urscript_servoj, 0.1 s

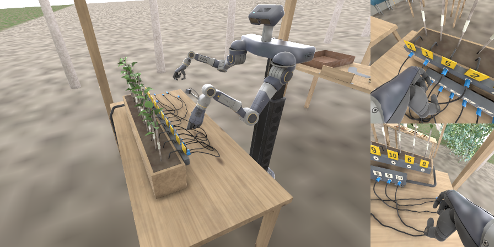R joints 97 63 -64 84 76 -73 1, 424 -544 220, 10 28 -96, 94 -35 0, 16, tips 17 25 106, 17 69 107, 7 44 74, -10 40 66, -21 39 60. L joints 4 48 -19 78 5 -95 77, 631 121 207, 16 -50 -85, -62 -73 31, 16, tips 17 -25 107, 17 -69 107, 7 -43 74, -10 -40 66, -21 -39 60. Torso joints 687. Base. Camera 1003 1019 854, -30 -78 -55, -92 39 -5
servoj([1.6975, 1.1054, -1.1234, 1.4603, 1.3293, -1.2757, 0.0211]) # right
rq_move(213) # right
set_thumb([0.017, 0.025, 0.106]) # right
set_index([0.017, 0.069, 0.107]) # right
set_middle([0.007, 0.044, 0.074]) # right
set_ring([-0.010, 0.040, 0.066]) # right
set_little([-0.021, 0.039, 0.060]) # right
servoj([0.0679, 0.8339, -0.3278, 1.3699, 0.0946, -1.6651, 1.3377]) # left
rq_move(213) # left
set_thumb([0.017, -0.025, 0.107]) # left
set_index([0.017, -0.069, 0.107]) # left
set_middle([0.007, -0.043, 0.074]) # left
set_ring([-0.010, -0.040, 0.066]) # left
set_little([-0.021, -0.039, 0.060]) # left
set_torso([0.687])
set_base([0.000, 0.000, 0.0000])

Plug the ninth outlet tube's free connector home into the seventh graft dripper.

set_index([0.017, 0.069, 0.108]) # right
servoj([0.0421, 0.8189, -0.3661, 1.3974, 0.1054, -1.6150, 1.2597]) # left
set_index([0.017, -0.068, 0.107]) # left
set_middle([0.007, -0.043, 0.075]) # left
set_little([-0.021, -0.039, 0.059]) # left
set_base([0.000, 0.000, -0.0001])
